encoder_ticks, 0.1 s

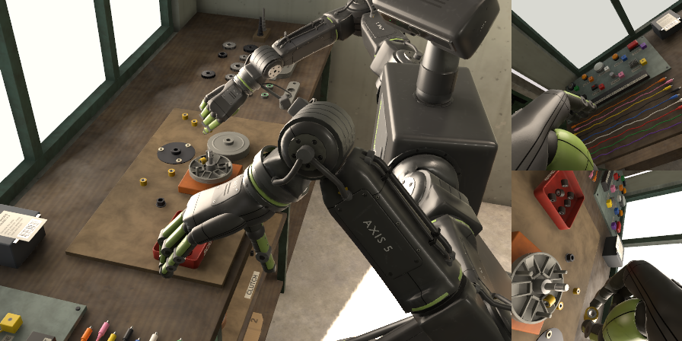R joints 110 79 -123 118 70 -27 -28, 488 -309 167, 54 -23 -81, 40 92 1, 6, tips 16 32 124, 16 61 126, 7 44 68, -10 41 60, -22 41 54. L joints 33 100 15 106 103 -97 19, 326 440 457, 0 0 -100, -100 0 0, 96, tips 15 12 123, 21 -106 124, 4 -106 125, -13 -107 122, -28 -104 102. Torso joints 399. Base. Camera 227 951 976, 9 -80 -59, -99 -12 1
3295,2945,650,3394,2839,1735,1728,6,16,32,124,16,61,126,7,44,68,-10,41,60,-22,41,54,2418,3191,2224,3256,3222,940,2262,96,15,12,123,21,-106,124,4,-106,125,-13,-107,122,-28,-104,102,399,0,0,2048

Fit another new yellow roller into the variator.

3254,2988,615,3393,2848,1847,1566,0,16,37,123,16,56,124,7,44,68,-10,42,59,-21,41,54,2418,3191,2224,3256,3222,940,2262,96,15,12,123,21,-106,124,4,-106,125,-13,-107,122,-28,-104,102,399,0,0,2048
